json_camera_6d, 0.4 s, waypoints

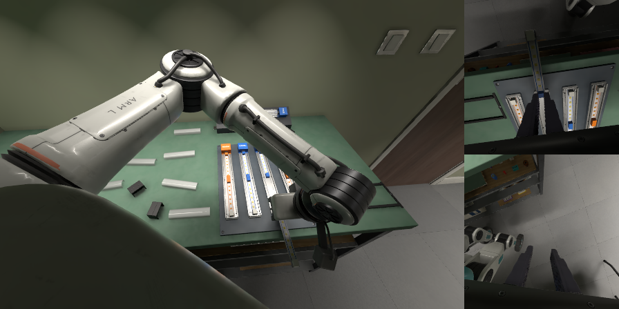R 441 324 168, 0 69 72, 91 31 -29, 38. L 140 161 461, -3 41 91, -100 6 -6, 11. Base. Head 30 46. Camera 499, 0 -70 -72
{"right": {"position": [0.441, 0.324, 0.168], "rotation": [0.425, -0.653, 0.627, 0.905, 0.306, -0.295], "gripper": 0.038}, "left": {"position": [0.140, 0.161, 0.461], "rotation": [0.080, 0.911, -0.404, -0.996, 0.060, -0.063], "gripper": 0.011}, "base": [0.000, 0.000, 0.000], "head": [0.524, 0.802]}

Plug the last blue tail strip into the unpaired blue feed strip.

{"right": {"position": [0.441, 0.325, 0.168], "rotation": [0.425, -0.653, 0.627, 0.905, 0.307, -0.295], "gripper": 0.038}, "left": {"position": [0.139, 0.164, 0.466], "rotation": [0.082, 0.911, -0.404, -0.996, 0.062, -0.063], "gripper": 0.000}, "base": [0.000, 0.000, 0.000], "head": [0.523, 0.802]}
